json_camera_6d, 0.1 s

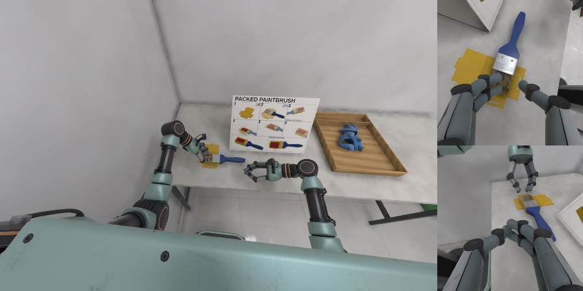R 135 120 669, -87 11 48, 21 -80 57, 0, tips 0 -6 145, 12 2 146, -12 2 146. L -62 56 751, 52 51 69, 19 72 -67, 28, tips 0 23 144, 12 -22 146, -12 -22 146. Base. Camera 704, 0 -58 -82
{"right": {"position": [0.135, 0.120, 0.669], "rotation": [-0.446, -0.595, -0.669, 0.213, -0.796, 0.566], "gripper": 0.000, "thumb": [0.000, -0.006, 0.145], "index": [0.012, 0.002, 0.146], "middle": [-0.012, 0.002, 0.146]}, "left": {"position": [-0.062, 0.056, 0.751], "rotation": [0.833, -0.478, -0.280, 0.186, 0.717, -0.672], "gripper": 0.028, "thumb": [0.000, 0.023, 0.144], "index": [0.012, -0.022, 0.146], "middle": [-0.012, -0.022, 0.146]}, "base": [0.000, 0.000, 0.000]}

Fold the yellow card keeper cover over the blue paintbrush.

{"right": {"position": [0.120, 0.109, 0.682], "rotation": [-0.449, -0.583, -0.677, 0.179, -0.801, 0.571], "gripper": 0.000, "thumb": [0.000, -0.006, 0.144], "index": [0.012, 0.002, 0.146], "middle": [-0.012, 0.002, 0.146]}, "left": {"position": [-0.058, 0.041, 0.762], "rotation": [0.788, -0.590, -0.177, 0.327, 0.644, -0.692], "gripper": 0.014, "thumb": [0.000, 0.013, 0.142], "index": [0.012, -0.014, 0.145], "middle": [-0.012, -0.013, 0.144]}, "base": [0.000, 0.000, 0.000]}
